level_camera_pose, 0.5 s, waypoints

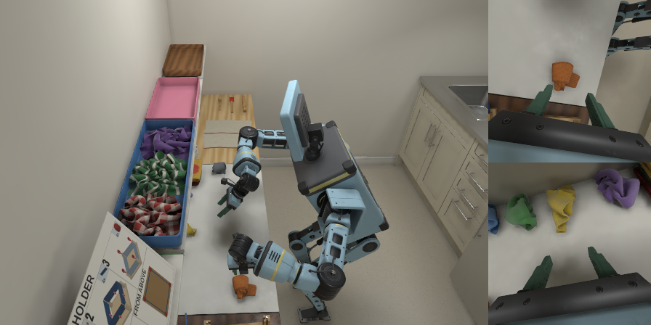R -91 1211 1178, -62 78 -3, -4 1 100, 68. L 23 1189 824, 8 97 22, 100 -9 3, 63. Base. Camera 1348, 1 62 78, 100 -2 0
R477803544438578497496501600068 L506797456508597522600491503063 B500500500

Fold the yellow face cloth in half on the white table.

L507788455499594534600499505054
